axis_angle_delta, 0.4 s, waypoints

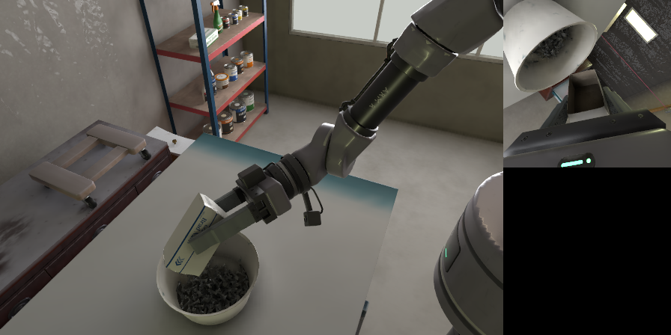R 529 411 1452, 48 85 -23, -71 53 47, 71. Camera 260 621 1874, 44 -60 -67, -83 -55 -5

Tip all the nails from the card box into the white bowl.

position: -0.4 0.1 0.0; rotation: -0.27 -0.91 0.30 3.7; gripper: 6.6
